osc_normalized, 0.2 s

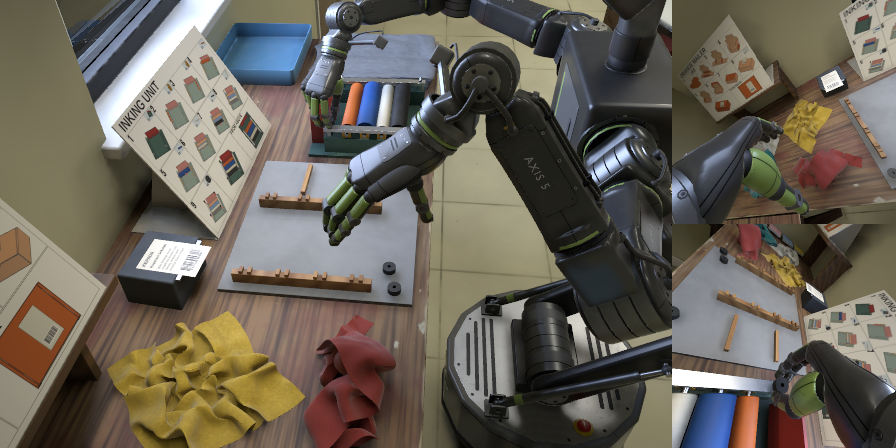R 573 -138 94, 0 0 -100, 39 92 0, 17, tips 15 29 124, 23 60 126, 6 62 126, -10 43 56, -22 41 51. L 400 447 329, 1 0 -100, -97 -25 -1, 96, tips 15 12 123, 21 -106 124, 4 -106 125, -13 -107 122, -28 -104 102. Base. Camera 347 999 829, 14 -72 -67, -99 -15 -5

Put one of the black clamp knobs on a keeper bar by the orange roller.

[0.003, 0.004, -0.001, 0.005, -0.004, -0.470, 0.96, 0.000, 0.000, 0.000, 0.000, 0.000, 0.000, 0.000, 0.000, 0.000, 0.000, 0.000, 0.000, 0.000, 0.000, 0.000, -0.002, -0.001, 0.001, 0.000, 0.000, 0.000, -1.00, 0.000, 0.000, 0.000, 0.000, 0.000, 0.000, 0.000, 0.000, 0.000, 0.000, 0.000, 0.000, 0.000, 0.000, 0.000, 0.000, 0.000, 0.000]
